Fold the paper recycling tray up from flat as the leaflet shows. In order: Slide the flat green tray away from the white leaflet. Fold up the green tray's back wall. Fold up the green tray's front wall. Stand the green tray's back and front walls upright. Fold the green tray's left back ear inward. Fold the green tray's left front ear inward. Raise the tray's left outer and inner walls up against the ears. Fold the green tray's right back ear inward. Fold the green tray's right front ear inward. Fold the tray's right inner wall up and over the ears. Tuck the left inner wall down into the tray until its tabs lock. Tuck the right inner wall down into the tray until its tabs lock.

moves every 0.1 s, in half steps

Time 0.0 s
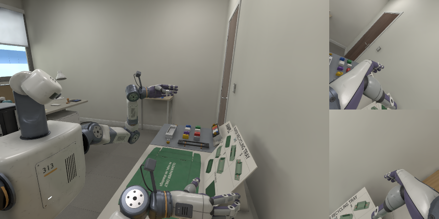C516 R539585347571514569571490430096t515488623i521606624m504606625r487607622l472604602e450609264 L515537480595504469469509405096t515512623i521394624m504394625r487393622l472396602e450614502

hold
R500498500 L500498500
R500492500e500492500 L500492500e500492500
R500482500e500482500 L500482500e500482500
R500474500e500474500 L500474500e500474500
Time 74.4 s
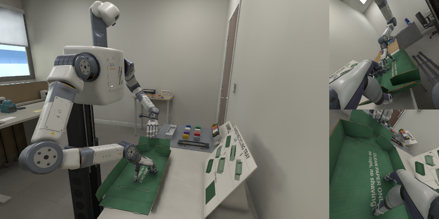C516 R478645442502600500571499570092t514495625i520597627m503607625r487602622l472602604e410575364 L482622510499588452502548588061t515492624i521416625m504416625r487416622l473413609e439547602

L537464433t499494500e540520487
L515472426e533524484
L498478419e528530480
L488494416e524538474
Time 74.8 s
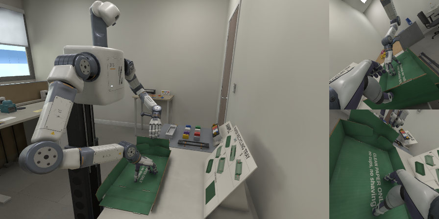C516 R478645442502600500571499570092t514495625i520597627m503606625r487602622l472602604e410574364 L485616495499588452502548588059t515490624i521416625m504416625r487416622l473413609e447552599

L485508418e521548466
L486530422t499497501e514556456
L489544434
L494546463
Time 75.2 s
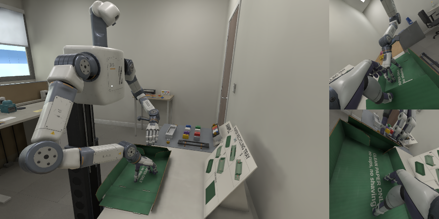C516 R478645442502600500571499570092t514495625i520597627m503606625r487602622l472602604e410574364 L482620480499588452502548588061t514492625i521416625m504416625r487416622l473413609e450562591

L501538492t500495500
L504532511t501495500
L505528518
L506528522t500501500
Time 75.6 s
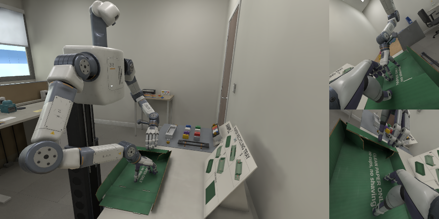C516 R478645442502600500571499570092t514495625i520597627m503607625r487602622l472602604e410574364 L482625480499588452502548588051t515482624i521416625m504416625r487416622l473413609e449565589

L507530525t500507500
L508528527t499513500
L509522530t499519501
L507518525t498525502
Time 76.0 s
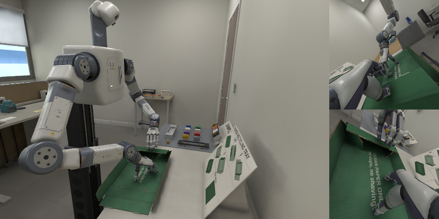C516 R478645441502600500571499570092t514495625i521597627m503607625r487602622l472602604e410574364 L483627484499587451502549587041t517472622i521416625m504416625r487416622l473413609e446564590

Lt498529502
Lt497532501
Lt497535500
Lt497536499
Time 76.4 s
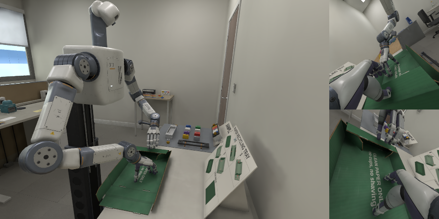C516 R478645441502600500571499570092t514495625i521597627m503607625r487602622l472602604e410574364 L483627485499587451502549587047t516478623i521416625m504416625r487416622l473413609e446564590

Lt498537498
Rt501514502m501493501 Lt498536497
Lt498536496
Lt499536495
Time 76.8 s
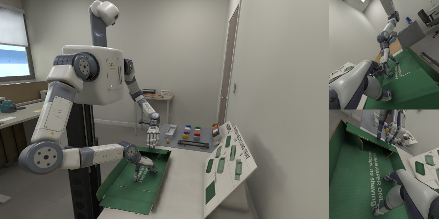C516 R478645441501600500571499570092t514495625i521597627m503607624r487602622l472602604e410575364 L483626484499587451502549587052t515483625i521416625m504416625r487416622l473413609e447563591

L504518511t499533495
L503510512t500531496
Rt501512502m501494501 L504506515t500525496
Rt501511502i500497500 L505508519t501517497
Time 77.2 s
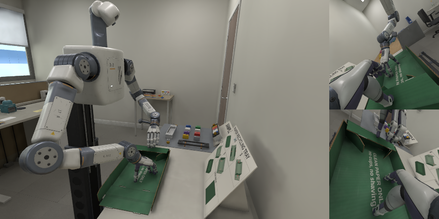C516 R478645441501600500571499570092t514495625i521597627m503607624r487602622l472602604e410575364 L484625485499588452502548588065t514496624i521416625m504416625r487416622l473413609e447562592

Rt501510502i500498500 L504512517t503510498
Rt501510502 L502516512t503504499
Rt501509502m501496502 L501520507t504502499
L499524502t504501499
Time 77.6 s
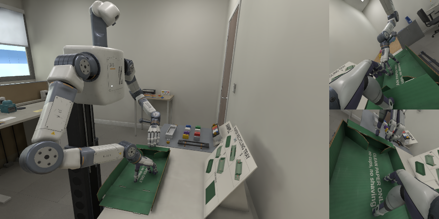C516 R479645442501600500571499570092t514494625i520596627m503606624r487602622l472602604e410574364 L484625488499588453503547588071t514502621i521416625m504416625r487416622l473413609e446561592

Ri500501500 L499526497t504501500
Rt501511502i500499500m501495501 L498528495
Rt501512502 Lt504501501
Rt501513502i500497500 Lt503501501
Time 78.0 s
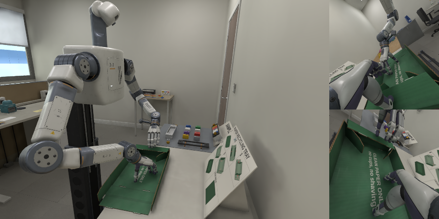C516 R478645442502600500571499570092t514495625i520597627m503606624r487602622l472602604e410574364 L484626488500589454503546589067t514498620i521416625m504416625r487416622l473413609e447562592

Rt501511502i500497500 Lt503501502
Rt501508502i500498501m501496502 Lt503501502
Rt501506501i500499500m501496501 Lt503501502
Lt503502501
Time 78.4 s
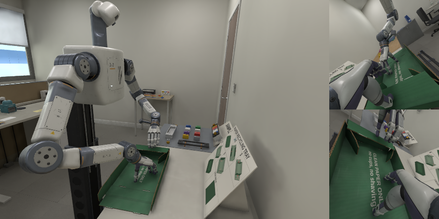C516 R478645442502600500571499570092t514495625i520598627m503607624r487602622l472602604e410574364 L484626488500589454503546589063t515494621i521416625m504416625r487416622l473413609e447562592

Rt501507501 Lt503501501
Rt501510502i500499500m501496501 Lt503501501
Rt501509502i500501500 L498520495t503500502
Rt501508502 Lt503501502
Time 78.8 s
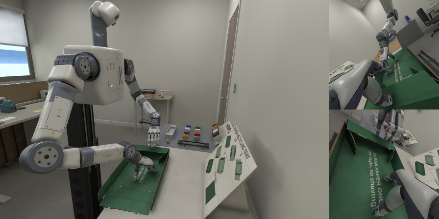C516 R479645442501600500571499570092t514494625i520596627m503606624r487602622l472602604e410574364 L484627488500589454503546589059t515490621i521416625m504416625r487416622l473413609e447562592

Rt501506501i501502499m501497501 Lt503501502
hold
Rt501507502
Rt501507502
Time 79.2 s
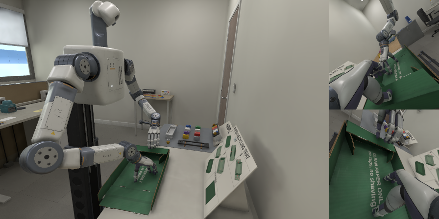C516 R479645442501600500571499570092t514494625i521596627m504606624r487602622l472602604e410575364 L484627487499588453503547588052t517483622i521416625m504416625r487416622l473413609e446563591

Rt501506501 Lt501509502
Rt501507502i500501500 L498502499499498502500t501513502i500497500m500497500r500497500l500498500
Rt501510502i500499500m500496502 L499470497507494503500t500514502e525468524
R496518494t501509502 L499438493515488504500t501517501i500495500m500495500r500495500l500497499e550442537
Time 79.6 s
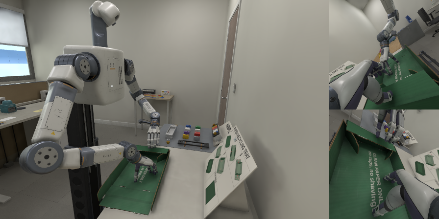C516 R479645442501600500571499570092t514494625i521597627m504606624r487602622l472602604e410575364 L484625487499589455501545589062t516491624i521414625m504414625r487413622l472411609e448560593

R495498496i500499500 L500422485516486503500t501512500l500497499e542450529
R496476498t501509501i500496500r500498500l500498501 L500422476515488504500t500507500e513482510
R502452501498496506500t501515502i500492501m500493501 L499452456515488504500t499504500i500497500m500496500r500497500l500495498e489538476
R506432496497492507500t501521500i500489500m500494500r500496500l500497502 L497494436518484503500t499499500i500496500m500495500r500496500l500495498
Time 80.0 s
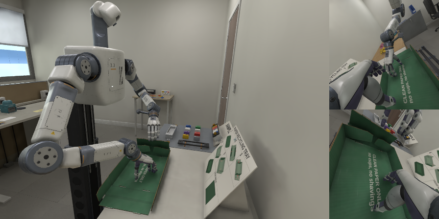C516 R478640441499600499570501571077t515505627i521593627m504602626r488600622l472600605e411573362 L484611482501594466492534594078t516503624i521410625m504410625r487410622l473409608e452557595

R511426490494488508500t500489497i500506498m500501499r500500499l500501500 L501536433521482502500t499498500i500495500r500495500l500495498
R519426482494486508500t500484497i500508498m500501499r500496500l500496502 L503564447523482503500t499499500i500496500m501496500r500496500l499495498
R526432470496486509500t500496499i500501500m500496500r500496500 L501580461520484504500t499501500i500496500m501497500r500496500l499496498
R532436461497486507500t500499499i500497500m500495500r500495500l500497501 L499582471520486504500
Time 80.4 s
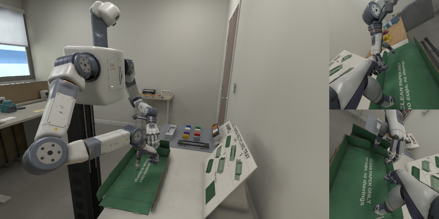C516 R481625437494600495563508577082t515501625i521595626m504600625r488596622l472597606e419568356 L484622471501598480480520596083t515502624i521404625m504405625r487404622l472405607e446575578

R538444453498486504500t500501499m500495500r500496500l500497501 L498578480521486502500
R542454448502486501500t499499499i500499499m500495500r500495500l500496502 L498574484521484502500
R547468442505488498500t500501500i500498500m500495500 L498570488521484502500
R548480438506488496500t500504500i500496500m500495500r500495500l500498501 L501568492521486502500
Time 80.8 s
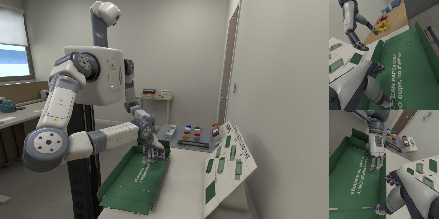C516 R488616428493600495556508582074t515503624i521591626m504593625r488591622l473591609e425558349 L484635468500600493470507595085t515503624i521403625m504404625r487403622l473406607e440583566

R548496438509486495500i500496500m500495500 L502558496514490502500
R545508441514486493500t500505500i500499500m500499500r500496500l500497501 L501544498
R542520444517488490500t501517499i500492500m500495499r500497500l500497500 L500530500
R537530449520488489500t500503500i500496500m500496500l500498500 L498526504m499498501
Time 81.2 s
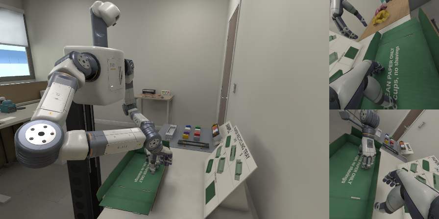C516 R499616415499600504547498588061t515511625i521587626m504588625r488586622l473587610e425553345 L484645467500600499464501593084t515503624i521403625m505406624r487403622l473406607e438586561

R532542455523486488500t500507500i500495500m500496500l500500499 L498526506
R529550462525486487500t499493500i500501499l500498500 Lm499496502
R522554470528486486500i500501500l499503499 Lt501499501m499495502
R517556477530486485500 Lm499494502
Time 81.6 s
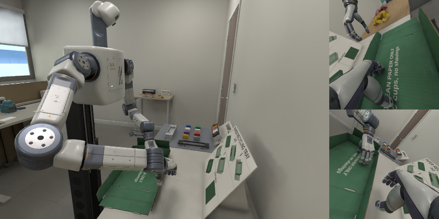C516 R505625407506597521538478590058t515511624i521583625m504584625r488585622l474581611e424557348 L484645467501600499464501593084t514504624i521403626m504407624r487403622l473406607e438586561

R510558482530488485500t500498500 Lt501498501m499493502
R507558490532488486500l499505498 Lm499492503
R504544495524490489500 Lm500491503
Lm500490502
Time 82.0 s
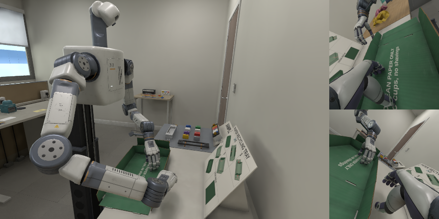C516 R506634406512590541528457586060t515509624i521584626m504584625r488585622l474583611e425568357 L484645467501600499465501593084t514504624i521403626m504407625r487403622l473406607e438586561

R503504497 L499528508m499489502
R501502498500500500500 Lt501498500
Lm499488501
Lm499487501
